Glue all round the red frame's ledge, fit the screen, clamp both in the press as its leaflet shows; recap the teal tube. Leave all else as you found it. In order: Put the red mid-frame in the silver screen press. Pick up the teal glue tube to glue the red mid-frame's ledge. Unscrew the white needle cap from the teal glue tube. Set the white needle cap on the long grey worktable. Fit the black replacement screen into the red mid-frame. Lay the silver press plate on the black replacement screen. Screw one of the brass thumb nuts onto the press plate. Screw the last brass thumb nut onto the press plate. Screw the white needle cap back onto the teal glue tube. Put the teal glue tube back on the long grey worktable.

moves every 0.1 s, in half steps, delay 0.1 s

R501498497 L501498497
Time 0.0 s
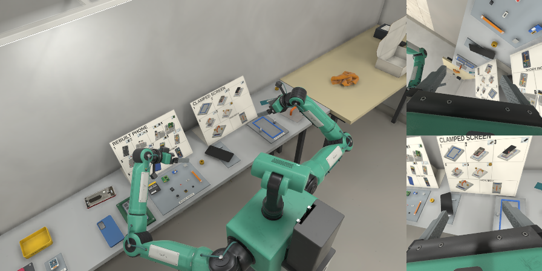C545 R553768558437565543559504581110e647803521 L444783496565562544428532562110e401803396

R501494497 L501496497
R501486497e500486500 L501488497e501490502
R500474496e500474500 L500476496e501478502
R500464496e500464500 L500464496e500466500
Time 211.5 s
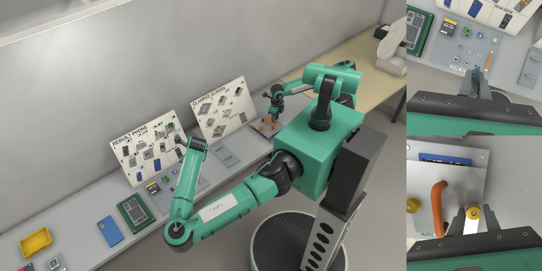C545 R578829599500600500553500585037e668751602 L454780481470591529570500571011e455746374

R501498497500390500500e493492504
R502498499498390501500
R500498500498390501500
R502498499500390500500
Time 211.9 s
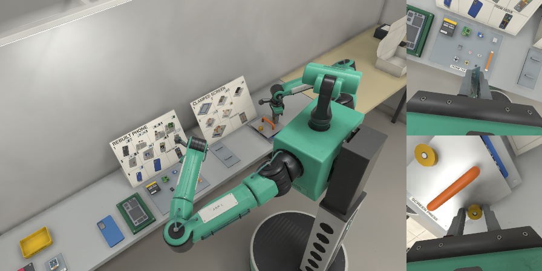C545 R578829599500600500474500597037e668749603 L454780481470591529570500571011e455746374

R502498499500390500500
R502498499500390500500e495492503
R502498499500390500500
R501498497500390500500
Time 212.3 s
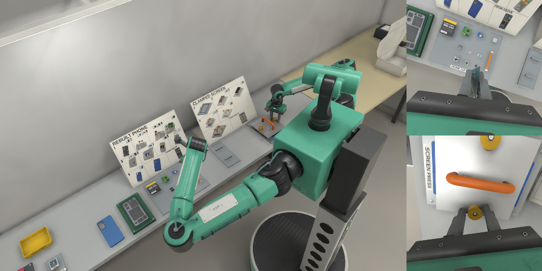C545 R578829599500600500412500547037e667748603 L454780481470591529570500571011e455746374

R501500497500390500500
R502498499499390498500
R502498499499390498500e493494504
R502498499500390500500
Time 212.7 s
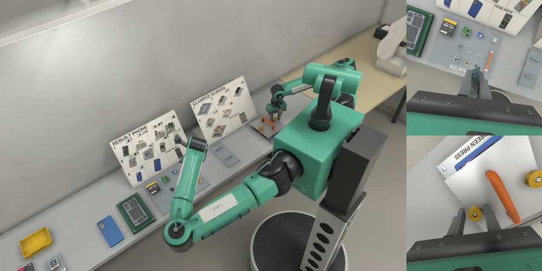C545 R578829599500600501402500478037e667748603 L454780481470591529570500571011e455746374

R500498500498390501500
R502498499500390500500e497494502
R502498499500406500463
R502498499500482500500
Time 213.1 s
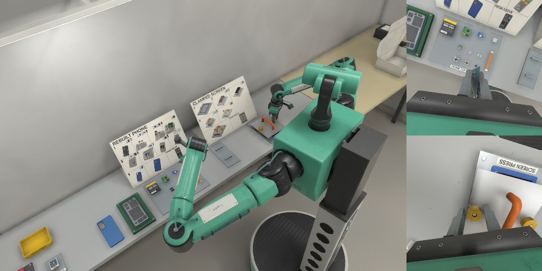C545 R578829599500600500449500414037e667746603 L454780481470591529570500571011e455746374

R502500499500562500500
R501500497500602500500e498502501
R502500499500610500500
R502500499502610499500
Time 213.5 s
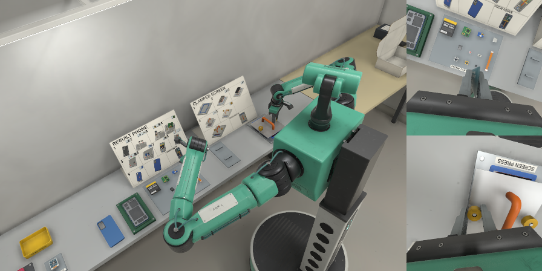C545 R578829599500600500438500422027e667746603 L454780481470591529570500571011e455746374

R502500499502610499500
R503500501500610500500
R503500501502610499500e498502501
R503500501502610499500
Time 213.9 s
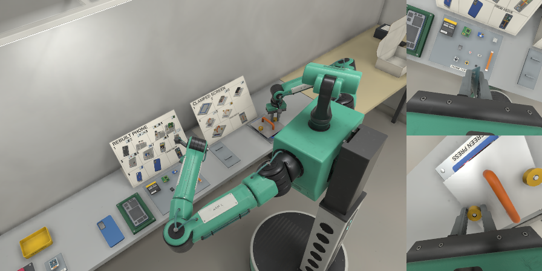C545 R578829599500600500400500491027e667748603 L453780481470591529570500571011e455746374

R504500500502610499500
R505500502502610499500
R507500501502610499500
R507500501502612499500e498500501
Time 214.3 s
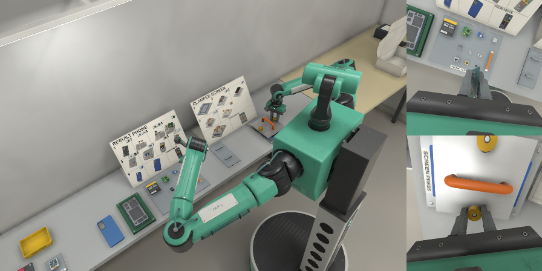C545 R577829599499600500425500567027e667749603 L453780481470591529570500571011e455746374

R506500499502612499500
R508500498501610497500
R508500498501610497500
R508500498501610497500
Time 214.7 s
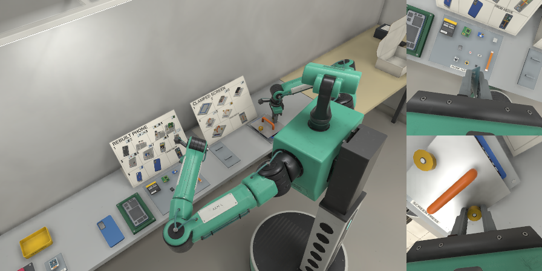C545 R577829599499600500498500600027e667750603 L453780481470591529570500571011e455746374

R509500495501610497500
R509500495499610498500e500502500
R509500495499610498500e500502500
R508500493499610498500e496504500
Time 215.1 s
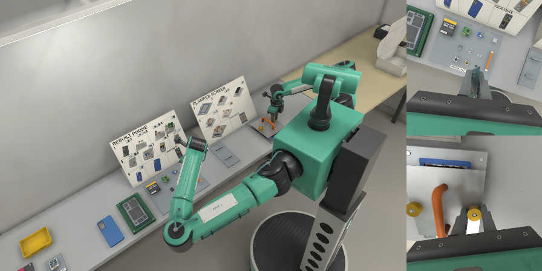C545 R577829599499600500572500570027e668751602 L453780481470591529570500571011e455746374

R506500494499610498500
R505500493499610498500
R505500493499610498500
R505500493499610498500
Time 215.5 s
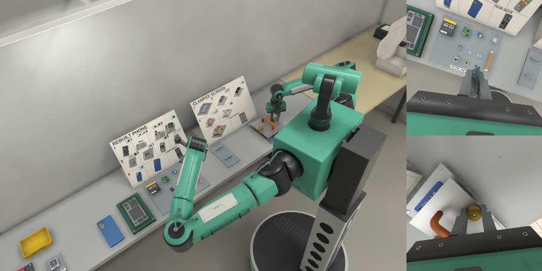C545 R578829600499600501600501495027e668752602 L454780481470591529570500571011e455746374

R505500493500608500500
R503500494500608500500e496504500
R503500494500602500500
R502500495500566500500
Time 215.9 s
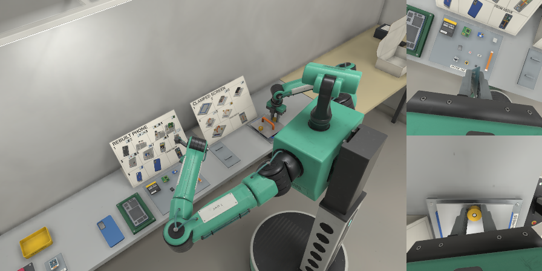C545 R578829599500600501565501424027e669753601 L454780481470591529570500571011e455746374

hold
hold
hold
R502500495500454500510
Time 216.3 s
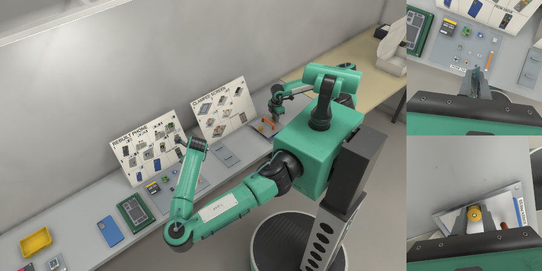C545 R578829599500600501540501408027e669754601 L454780481470591529570500571011e455746374

R502500495500408500500
R500500496500390500500
R499498498500388500500e491492505
R502498499500390500500
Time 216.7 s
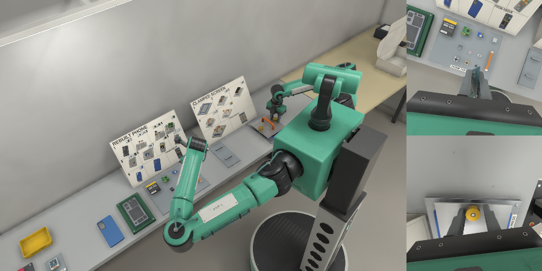C545 R578829599500600500581500441037e669754601 L454780481470591529570500571011e455746374

R502498499500390500500
R502498499500390500500
R502498499500390500500
R502498499500390500500e493490504
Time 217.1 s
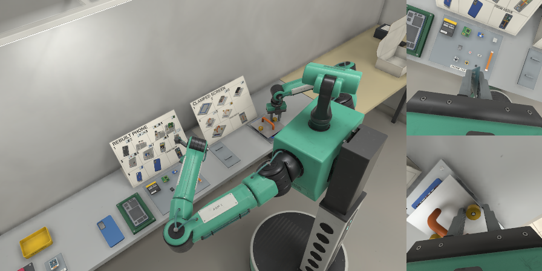C545 R578829599500600500598500519037e668752602 L454780481470591529570500571011e455746374

R502498499500390500500
R502498499500390500500
R502500499500390500500
R502498499500390500500
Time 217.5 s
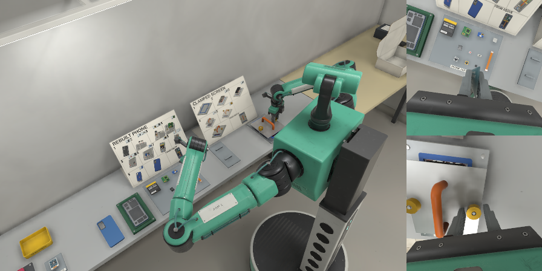C545 R578829599500600501553500585037e668750602 L454780481470591529570500571011e455746374

R502498499500390500500
R501498497500390500500e493492504
R499498498500390500500
R500498500499390498500
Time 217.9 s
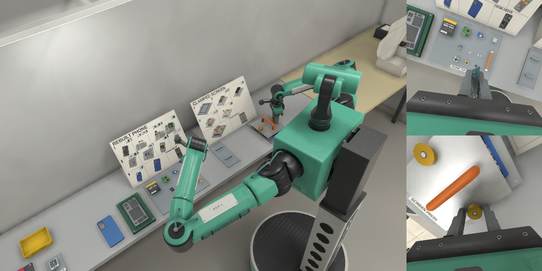C545 R578829599500600501474499597037e668749602 L454780481470591529570500571011e455746374

R502498499499390498500
R503498498498390501500
R503498498498390501500e497492502
R502500499500390500500
